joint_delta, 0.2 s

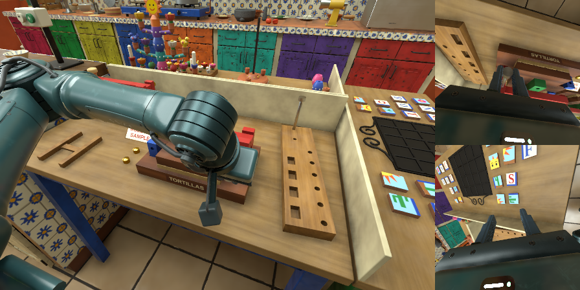R joints 116 68 -89 122 -96 92 139, 447 -299 230, 51 -9 -85, -86 -8 -51, 52. L joints 97 39 -86 136 -110 95 95, 388 107 124, 50 0 -86, 1 100 0, 21. Torso joints 244. Base. Head 20 38. Camera 111 29 425, 74 27 -61, 34 -94 0

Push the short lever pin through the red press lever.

L497496501480501493485480 B500500500 E500500
